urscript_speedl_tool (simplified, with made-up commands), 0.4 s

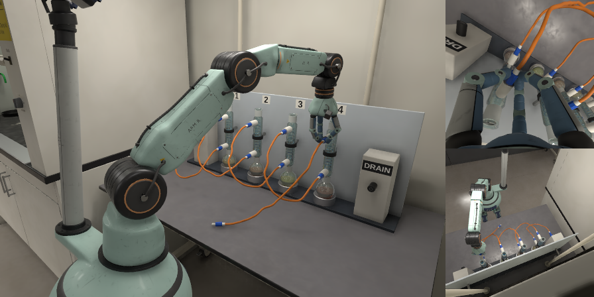R 338 333 971, 5 100 6, -79 0 61, 7, tips 0 -25 145, 5 1 146, -4 1 146. Base. Camera 629, 0 35 94, 100 1 0

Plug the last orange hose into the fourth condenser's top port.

speedl(in_tool([0.000, 0.000, 0.000, 0.00, 0.00, 0.00]), a=5)
rq_move(204)
set_thumb([0.000, -0.151, 0.052])
set_index([0.112, 0.064, 0.118])
set_middle([-0.110, 0.065, 0.120])
set_base([0.000, 0.000, 0.000])
